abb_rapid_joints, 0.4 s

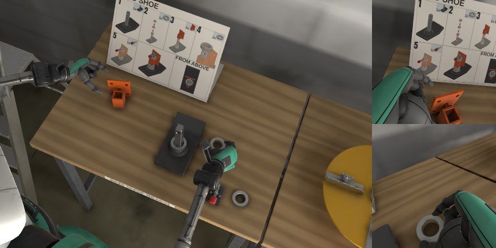R joints 28 31 -25 79 23 -37 76, 656 -243 35, 45 56 -70, 78 -62 0, 31, tips 17 15 125, 15 76 125, 6 45 62, -10 42 56, -22 41 51. L joints 49 62 -60 102 45 -34 93, 585 206 123, 28 -67 -69, -89 -44 6, 56, tips 15 2 124, 15 -95 126, 6 -44 74, -10 -40 66, -22 -39 59. Torso joints 332. Base. Camera 48 -449 1344, 41 23 -88, 57 -82 5
T_ROB_R: MoveAbsJ [28.0,31.2,-25.3,78.5,23.4,-36.8,76.1], vmax, fine, tool0;
T_ROB_R: g_MoveTo 30.8;
T_ROB_R: Set_thumb [16.5,14.5,124.5];
T_ROB_R: Set_index [15.2,75.7,125.2];
T_ROB_R: Set_middle [6.2,45.0,62.3];
T_ROB_R: Set_ring [-10.4,41.8,56.3];
T_ROB_R: Set_little [-21.8,41.4,51.1];
T_ROB_L: MoveAbsJ [49.0,61.7,-59.8,101.7,45.4,-34.4,93.0], vmax, fine, tool0;
T_ROB_L: g_MoveTo 55.9;
T_ROB_L: Set_thumb [14.8,1.7,124.4];
T_ROB_L: Set_index [14.8,-94.9,125.6];
T_ROB_L: Set_middle [6.1,-43.5,74.1];
T_ROB_L: Set_ring [-10.0,-40.0,65.8];
T_ROB_L: Set_little [-21.5,-38.8,59.1];
Set_torso [332.2];
Set_base [0.0,0.0,0.0];

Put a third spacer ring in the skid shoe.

T_ROB_R: MoveAbsJ [20.7,37.8,-20.7,103.4,21.6,-52.6,84.9], vmax, fine, tool0;
T_ROB_R: g_MoveTo 15.6;
T_ROB_R: Set_thumb [18.4,47.1,116.4];
T_ROB_R: Set_index [19.0,45.3,116.2];
T_ROB_R: Set_middle [6.2,45.0,62.7];
T_ROB_R: Set_ring [-10.4,42.7,55.8];
T_ROB_R: Set_little [-21.4,41.3,51.0];
T_ROB_L: MoveAbsJ [49.0,61.6,-59.8,101.6,45.4,-34.4,93.0], vmax, fine, tool0;
T_ROB_L: g_MoveTo 55.4;
T_ROB_L: Set_index [15.1,-94.3,125.6];
T_ROB_L: Set_middle [6.1,-43.4,74.4];
T_ROB_L: Set_ring [-10.2,-40.8,65.1];
T_ROB_L: Set_little [-20.9,-38.9,59.0];
